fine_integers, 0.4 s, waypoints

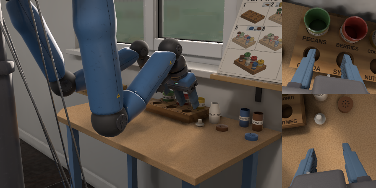R 496 -178 120, 47 1 -88, 2 -100 0, 48. L 616 65 105, 57 0 -82, 0 -100 1, 48. Base. Camera -406 -889 447, 66 70 -25, 73 -69 -1
49624,-17774,11985,-30465,-337,-7536,4826,61618,6533,10526,29958,46,9301,4764,0,0,0

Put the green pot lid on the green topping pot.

49614,-17751,12007,-30473,-335,-7536,4826,59689,16400,9147,30316,60,8102,4014,3,-5,0
